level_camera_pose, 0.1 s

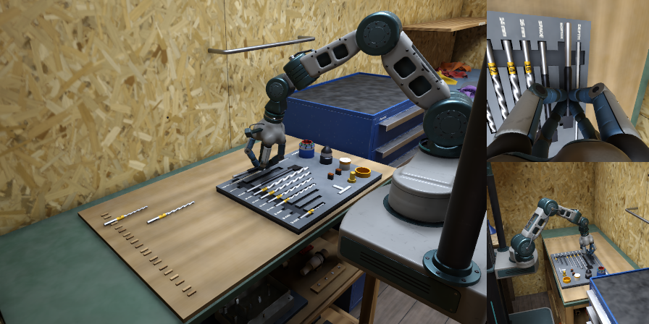R 44 488 1046, -21 97 12, 4 -11 99, 11, tips 0 -15 155, 15 0 155, 0 15 155, -15 0 155. Base. Camera 567, -1 42 91, 100 3 0
R511622512479597512504489599011t500500500i500500500m500500500r500500500 B500500500

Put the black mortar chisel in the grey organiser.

R514625514479597512504489599000t500516491i475500483m500474482r524500484
